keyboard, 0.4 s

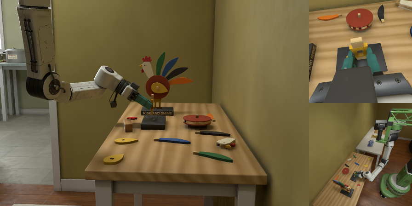R -22 285 1423, 84 54 -7, -3 -7 -100, 30. Base. Camera 1175, 0 19 98, 100 0 0

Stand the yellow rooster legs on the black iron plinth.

> d7 f12 w5 i3 e1 l1 x30
